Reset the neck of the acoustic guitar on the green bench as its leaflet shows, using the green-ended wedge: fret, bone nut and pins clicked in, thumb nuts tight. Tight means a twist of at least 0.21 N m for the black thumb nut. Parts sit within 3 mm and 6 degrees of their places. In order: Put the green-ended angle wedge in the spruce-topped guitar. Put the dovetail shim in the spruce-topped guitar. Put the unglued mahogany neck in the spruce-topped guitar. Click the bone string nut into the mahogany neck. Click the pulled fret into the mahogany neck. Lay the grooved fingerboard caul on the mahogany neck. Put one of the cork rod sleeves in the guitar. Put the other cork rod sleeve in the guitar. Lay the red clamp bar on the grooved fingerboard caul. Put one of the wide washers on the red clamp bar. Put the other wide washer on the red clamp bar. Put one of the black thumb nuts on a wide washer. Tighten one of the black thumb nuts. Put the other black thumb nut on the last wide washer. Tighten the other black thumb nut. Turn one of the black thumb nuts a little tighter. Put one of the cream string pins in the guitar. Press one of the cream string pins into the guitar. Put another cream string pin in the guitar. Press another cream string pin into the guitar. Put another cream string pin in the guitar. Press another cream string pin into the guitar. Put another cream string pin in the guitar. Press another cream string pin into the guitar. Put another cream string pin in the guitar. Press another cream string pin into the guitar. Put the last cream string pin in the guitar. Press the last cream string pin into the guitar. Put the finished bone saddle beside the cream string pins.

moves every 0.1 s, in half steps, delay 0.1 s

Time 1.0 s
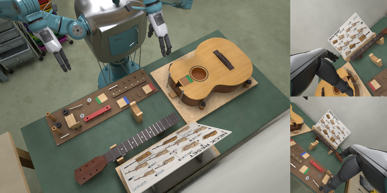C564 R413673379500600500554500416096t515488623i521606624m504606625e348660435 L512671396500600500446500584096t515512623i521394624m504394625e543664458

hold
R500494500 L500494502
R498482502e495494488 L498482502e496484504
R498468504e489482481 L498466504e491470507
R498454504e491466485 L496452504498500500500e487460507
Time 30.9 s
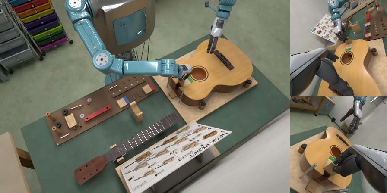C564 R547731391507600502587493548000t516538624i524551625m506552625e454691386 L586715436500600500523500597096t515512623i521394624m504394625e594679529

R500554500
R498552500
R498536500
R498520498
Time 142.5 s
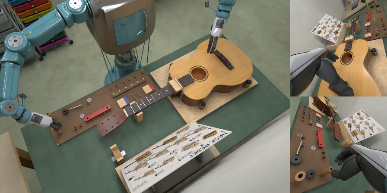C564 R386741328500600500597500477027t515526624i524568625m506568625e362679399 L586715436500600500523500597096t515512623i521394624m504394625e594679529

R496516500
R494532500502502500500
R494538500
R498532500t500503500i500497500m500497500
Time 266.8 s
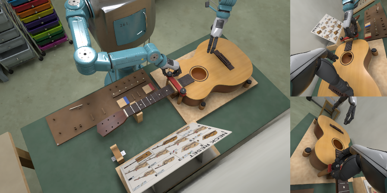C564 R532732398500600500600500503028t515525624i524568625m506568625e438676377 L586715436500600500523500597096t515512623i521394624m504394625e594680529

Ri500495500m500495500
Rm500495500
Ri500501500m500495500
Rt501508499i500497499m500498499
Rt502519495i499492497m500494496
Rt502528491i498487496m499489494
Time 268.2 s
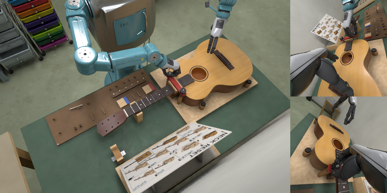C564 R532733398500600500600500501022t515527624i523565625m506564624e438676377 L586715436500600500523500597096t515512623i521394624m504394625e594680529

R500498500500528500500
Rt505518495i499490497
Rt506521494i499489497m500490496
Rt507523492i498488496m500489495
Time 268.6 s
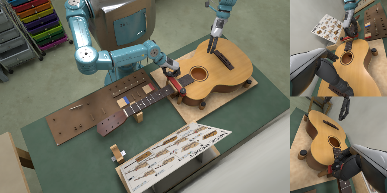C564 R532733399500600500599500485021t512528624i524564625m506564625e439676378 L586715436500600500523500597096t515512623i521394624m504394625e594680529

Rt507525492
Ri497488496
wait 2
R500500500500520500500
R500500500500536500500t508525492i498487496
R500498500500530500500
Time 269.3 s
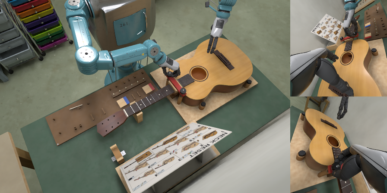C564 R532733399500600500597500477021t511528624i524563625m506564625e440676378 L586715436500600500523500597096t515512623i521394624m504394625e594680529

R500498498t511525492
hold
Rt513525491m499488495
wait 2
R500500498500520500500t514525491
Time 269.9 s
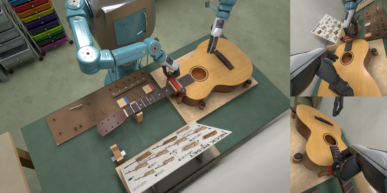C564 R532733399500600500595500469020t510528624i524563625m506564625e441676378 L586715436500600500523500597096t515512623i521394624m504394625e594680529

R500500498500538500500e522494508
R500498498500530500500t515525491i497488495
hold
Rt519525491
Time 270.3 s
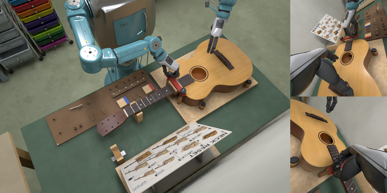C564 R532733399500600500588500453020t508528623i524562625m506564625e443675379 L586715436500600500523500597096t515512623i521394624m504394625e594680529

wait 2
Rt520526490i497488496
hold
R500498500500500500500
hold
R500500500500498500500
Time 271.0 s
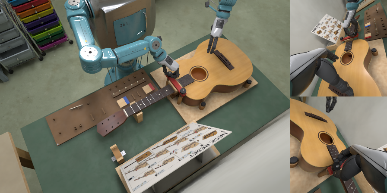C564 R532733399500600500589500454020t509528623i525563625m506564625e443675379 L586715436500600500523500597096t515512623i521394624m504394625e594680529

R500500500500498500500
R500498500500498502500i496486495
R502500500500498502500t518524491i496487495
R502500500500498500500t517523492m499489496
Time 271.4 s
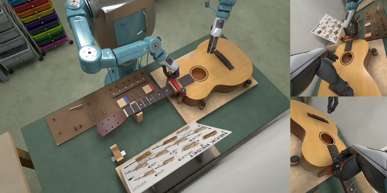C564 R532732399500600500591500458020t510528623i524563625m506564625e443675379 L586715436500600500523500597096t515512623i521394624m504394625e594680529

R500498500500498500500t516519494i498490496m499493497
R500498500500498500500t515516496i498492498m499493498
R500500500500498500500t508508499i499496499m500496499
R500500500500498500500t499500500i499500500m501500500
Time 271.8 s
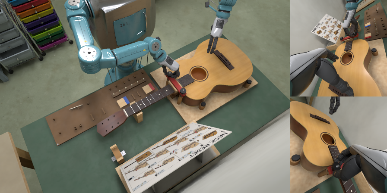C564 R532732399500600500592500462021t510527624i523563625m505564625e442675378 L586715436500600500523500597096t515512623i521394624m504394625e594680529

R500500500500498500500t499499500i500501500m501501500
R500500500500498500500t500499500i500501500m500502500
R500500500500496500500t501500500m500500499
R500500500500496500500t501500500m500501500
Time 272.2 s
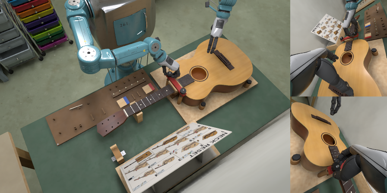C564 R532732399500600500593500464025t509525624i523565625m506566625e442675378 L586715436500600500523500597096t515512623i521394624m504394625e594680529

R500500500500496500500t501496500i500504500m500504500
R500500500500496500500t501495499i500505499m500504500
R500500500500494500500t502494500i500506500m500505500
R500500500500494500500t504497500
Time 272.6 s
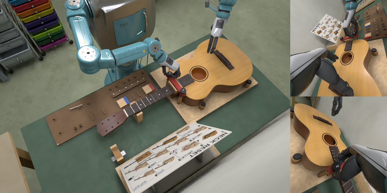C564 R532732398500600500594500467032t509522623i523569625m506569625e441675378 L586715436500600500523500597096t515512623i521394624m504394625e594680529

R500500500500494500500t504498501i500504501m500505501
R498500500500496500500t504499501
R498496502500496500500i500503500
R500486502m500501500
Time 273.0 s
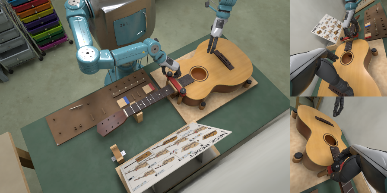C564 R532732398500600500596500471039t514519624i523573625m506574625e440675378 L586715436500600500523500597096t515512623i521394624m504394625e594680529

R504476494500496500500
R511470483500490500500
R525474462500476500500i500501500m500501500
R541486437500458502500
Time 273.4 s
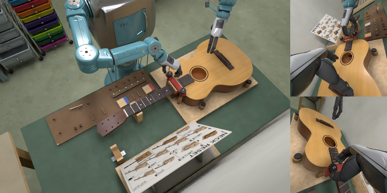C564 R533727396500600500597500477040t515519625i523575625m506574625e440673378 L586715436500600500523500597096t515512623i521394624m504394625e594680529

R550496421500450500500
R550498417500448500500
R546500425498452498500t501499500i500501500m500501500
R536506442498462498500
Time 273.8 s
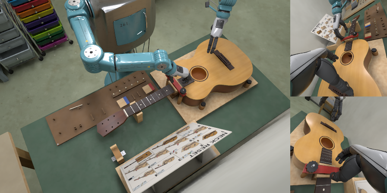C564 R543726380499600501599501512041t515519625i523575625m506575625e450678382 L586715436500600500523500597096t515512623i521394624m504394625e594680529

R523512460498474498500
R512508479498486500500t500499500
hold
hold
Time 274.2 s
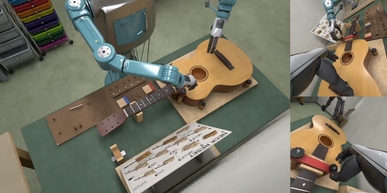C564 R547728373500600500596500528043t515518625i524576625m506576625e458681386 L586715436500600500523500597096t515512623i521394624m504394625e594680529

hold
hold
hold
hold
R500510500t500503500i500497500m500497500
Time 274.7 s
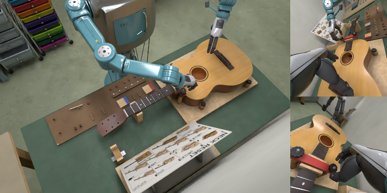C564 R547728373500600500596500528043t515518625i524576625m506576625e458680386 L586715436500600500523500597096t515512623i521394624m504394625e594680529

R500518500t500506499i500498500m500497499
R500522500t500503500m500498500
R500518500t500502500m500499500
R500512500t501510498i500495499m500495499
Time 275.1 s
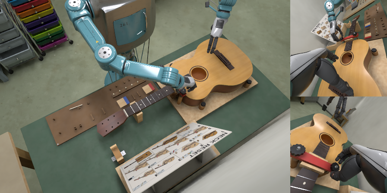C564 R547731373500600500596500528037t515521624i523574625m506574625e458683386 L586715436500600500523500597096t515512623i521394624m504394625e594680529

Rt500501500i500498500m500498500
Rt500504499m500498499
Rt500510498i500497500m500496499
Rt501518495i499492498m500492497
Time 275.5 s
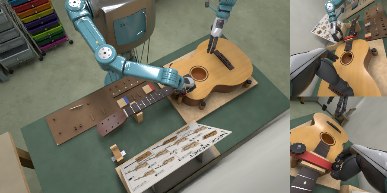C564 R547732373500600500596500528031t516525624i524572625m506571625e458683386 L586715436500600500523500597096t515512623i521394624m504394625e594680529

Rt502524493i499489498m500490497
Ri499492498
Rt501523492i499491498m499491497
Rt501524492i499490498m499490497
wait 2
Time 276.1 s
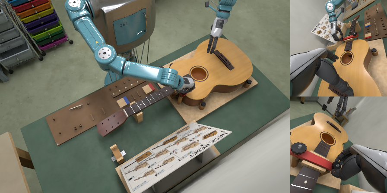C564 R547732373499600500596501528022t516529624i523566625m506565624e458683386 L586715436500600500523500597096t515512623i521394624m504394625e594680529

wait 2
R504500500500524498500e481488487
R504500500500548498500
R502498500500558498500
R502498498500560500500
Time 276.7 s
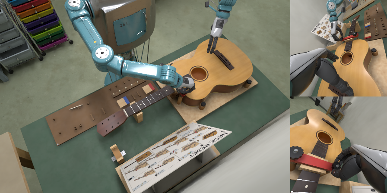C564 R547732373500600500600500507022t513529624i524565625m506566624e453679383 L586715436500600500523500597096t515512623i521394624m504394625e594680529

R504500496500562500500t507524491m500489496
R502500496500562498500
R502498496500562498500t511525491i499494498
R502498494500558500500e517474511
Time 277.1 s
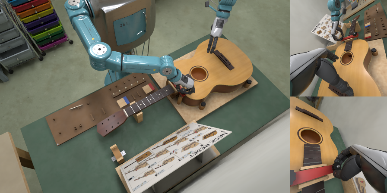C564 R547732374500600500594500465021t509529623i524564624m507567624e453674383 L586715436500600500523500597096t515512623i521394624m504394625e594680529

R500498494500538500500
Rt513525491
hold
Rt515525491i497494498m499487495
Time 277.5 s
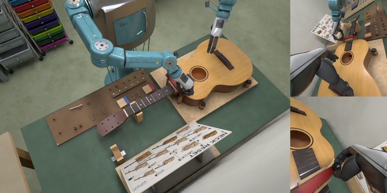C564 R547732374500600500584500446021t509529623i525564624m507567624e454672384 L586715436500600500523500597096t515512623i521394624m504394625e594679529

hold
hold
R502498496498526500500
R502498496498546500500t514525491
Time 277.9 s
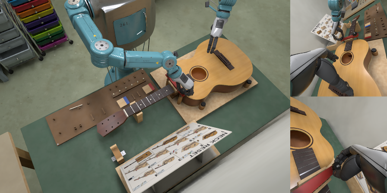C564 R547732373500600500583500444021t512529623i524564624m507567624e455672384 L586715436500600500523500597096t515512623i521394624m504394625e594679529

R502498496500536500500
R500498496500516500500
hold
Rt513525490
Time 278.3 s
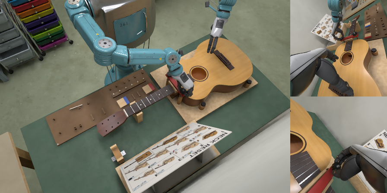C564 R547732373500600500571500430021t514529624i524565624m507567624e457671386 L586715436500600500523500597096t515512623i521394624m504394625e594679529

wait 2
Rt506513497i499496499m499494498
Rt499500500i500499500m500499500
Rt500499500i500501500m500501500
Rt500499500i500502500m500502500
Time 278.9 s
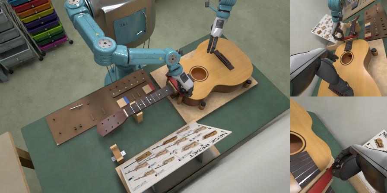C564 R547732373500600500571500429024t514527624i524565625m506567625e457671386 L586715436500600500523500597096t515512623i521394624m504394625e594679529

Rt501499500i500503500m500502500
Rt501499500i500503500m500503500
Rt501493499i500507500m500506500
Rt501492500m500505501
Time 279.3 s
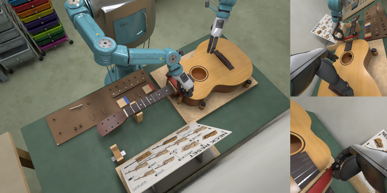C564 R547732373500600500570500429029t514525624i524568625m506570625e457671386 L586715436500600500523500597096t515512623i521394624m504394625e594679529

hold
Rt500498501i500502501
hold
hold
hold
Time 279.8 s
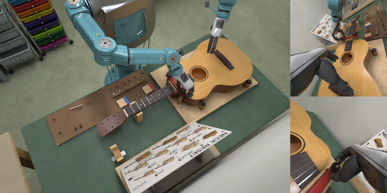C564 R547732373500600500570500429040t515519625i524574626m506574625e457671386 L586715436500600500523500597096t515512623i522395624m505394625e594679529

hold
hold
Li501500500
Li502500500m501500500
Lm502500500
Li502500500
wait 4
R496482500 L476504494t500496501i500504501m500505500
R488462499 L451508486t500494502i500506502m500503501
R458454497500496500500 L425514479t500499500i500504501m500502500
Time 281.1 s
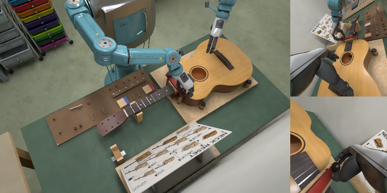C564 R547729373500600500570500429040t515519625i524574626m506574625e456669385 L583715435500600500523500597096t515510624i524397625m506396625e595680528

R426462493500492500500e426464467 L408518473t500496500i500508500m500505500
R402478491500490500500 L396518470t500491500i500510499m500511499
R390490492502488500500 L394518468t500487500i500510499m500511499
R386498492502488502500 L396520470t500487500i500510500m500512500
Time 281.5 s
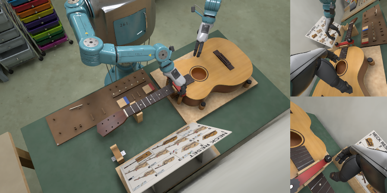C564 R534723372501600499573499432040t515519625i524574626m506574625e443664380 L566718431500600500523500597086t515505624i524406626m506402625e596682521

R384498490502488502500 L394520470t500488500i500513500m500512500
R384500492502486502500e378496491 L394518470t500487500i500513500m500512500e491520409
R384500492502486500500e378496501 L396520470t500487500i500512500m500512500e485520405
R384500492500488500500 L400532471t500489500i500512500m500512500
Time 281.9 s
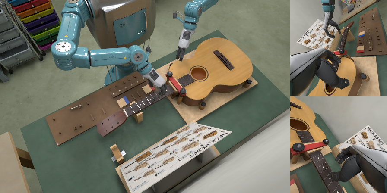C564 R506722370500600500580499440040t515519625i524574626m506574625e411664376 L541723424500600500523500597052t515487624i524422625m506418625e594688498

R384498492500488502500 L404546473t500491500i500512500m500512500
R386498492502488502500 L412560476t500491500i500507500m501512500
R386498490502486502500 L418568476t500491500i500505500m501505500
R386500490500486502500 L420574476t500497500i500503500m500505500
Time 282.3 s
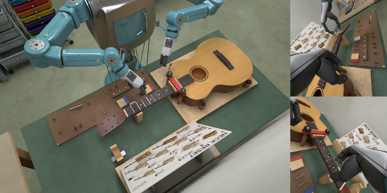C564 R482722369501600500585499448040t515519625i524574626m506574625e385667383 L521734418500600501523499597028t515476624i524434625m506433625e585698481

R386500492500488500500 L421574478t500496500m500503500
R384498492502488500500 L423572480m500502500
R386498492502488502500 L427566481t501490498i499505499m500504499e445544460
R386498492500488502500 L441554484t500499500i500501500m500501500e454532471
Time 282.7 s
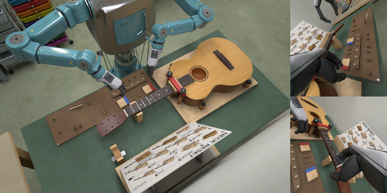C564 R458721367501600500590499456040t515519625i524574626m506574625e363673398 L504749414500600501523499597020t515471624i524436625m507436625e573710470

R386498490500488502500 L461538489t500493498i500503499m500504499e467524482
R390498490502488502500 L480520495t499503501i501498501m500499501
R398500491502488502500 Li500498500
R416500492500490500500e474522552
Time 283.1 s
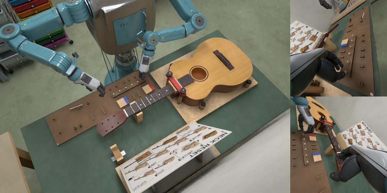C564 R434721365500600500593499464040t515519625i524574626m506574625e351678415 L497756411500600500523500597014t515467624i524438625m507438625e568713468

R440500496500494500500e483520537 Li500499500m500499500
R470500498500496502500 L500500500
R490500499 L500500500
hold
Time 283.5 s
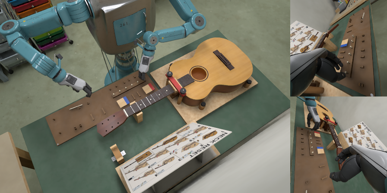C564 R424721365500600499595499468040t515519625i524574626m506574625e349681420 L497756411500600500523500597018t515470625i524437625m507437625e568713468

hold
L500518500
L500536500t500497500i500503500m500503500
L500540500t500496499i500502499m500502499
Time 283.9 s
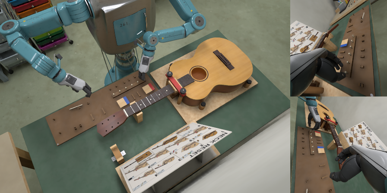C564 R423721365500600500595500468040t515519625i524574626m506574625e349681419 L497759411500600500523500597018t515470625i524437625m507437625e568715469

L500532500t500495499
L500518500t500498500i500501500m500501500
Lt500497499i500501500m500501500
hold
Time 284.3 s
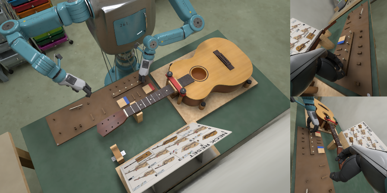C564 R423721365500600500595500468040t515519625i524574626m506574625e349681419 L497764411500600500523500597011t515465624i524439625m507439625e567717470

Lt500499500i500501500m500501500
Lt500499501i500503501m500504501
Lt500499501
Lt500500501i500502500m500501500
Lt500496499i499503499m500502499
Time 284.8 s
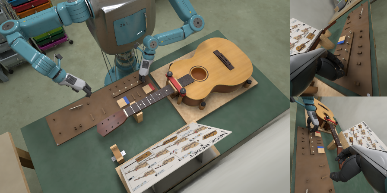C564 R423721365500600500595500468040t515519625i524574626m506574625e349681419 L497764411500600500523500597006t515464624i524442625m507442625e567717470

Lt500499500i500502500m500501500
Lt500497499i500502500m500503500
Lt500500501m500502500
L500498500t500497500i500506500m500505500
L500490500t500496500i500505500m500505500
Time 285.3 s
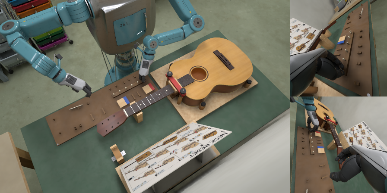C564 R423721365500600500595500468040t515519625i524574626m506574625e349681419 L497764411500600500523500597002t515462624i524444625m507445625e567717470

L500478500t500499500i500501500m500501500
L500470500t500496498i499500498m500501498
L500470500i499499499
L500480500t500493498i499503499m500503499
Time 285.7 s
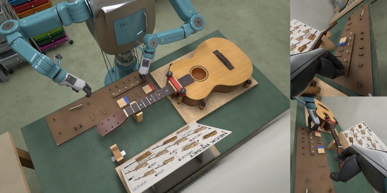C564 R423721365500600500595500468040t515519625i524574626m506574625e349681419 L497760411500600500523500597000t515461625i524446626m507446626e568715469

Lt500495499
hold
Lm499504499
L502498500
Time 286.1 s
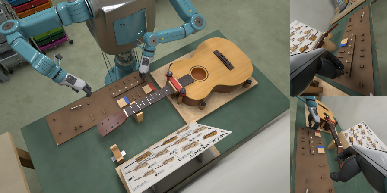C564 R423721365500600500595500468040t515519625i524574626m506574625e349681419 L497757411500600500523500597000t515460624i524447626m507446626e568714469

L518484501500498500500
L538466505500494500500e531474512
L560446508500488500500e545462521
L576432510500486500500e550456530
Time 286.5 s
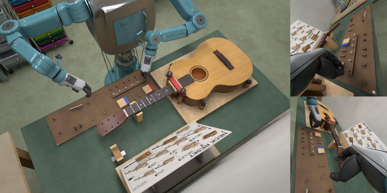C564 R423721365500600500595500468040t515519625i524574626m506574625e349681419 L502753412500600500520500598000t515460624i524447626m506447626e573710471

L581426510500484500500e552452536
L585428510500484500500e549450540
L591438511500482500500e549454550
L599452511502482500500
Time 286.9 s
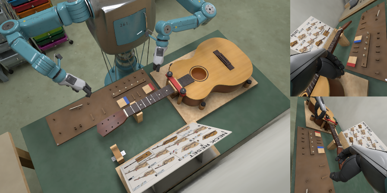C564 R423721365500600500595500468040t515519625i524574626m506574625e349681419 L520737414500600499509501600000t515460624i524447626m506447626e584700480

L605470514502480500500
L611486514500478500500
L613494514500478500500
L613494514500478498500
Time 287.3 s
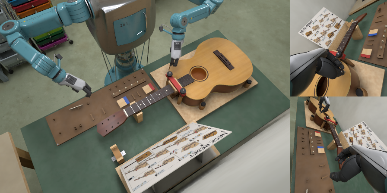C564 R423721365500600500595500468040t515519625i524574626m506574625e349681419 L539732416499600500496500600000t515460624i524447626m506447626e591695492

L611494514500480498500
L613496512500480498500e512474561
L613494512500478500500
L613494514500478500500
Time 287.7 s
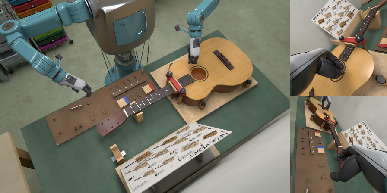C564 R423721365500600500595500468040t515519625i524574626m506574625e349681419 L567730419500600500478500598000t515460624i524447626m506448626e595690510

L613494514500478500500
L613494514500478498500
L611494514500478498500
L611494514500478500500
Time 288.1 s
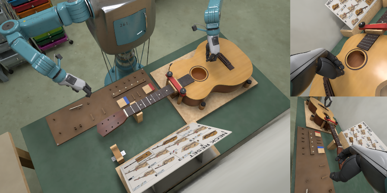C564 R423721365500600500595500468040t515519625i524574626m506574625e349681419 L591729422500600500463500593000t515460624i524447626m506448626e595687517

L609494514500480500500
L601500513500480498500
L574514509500486498500
L542524505500492500500
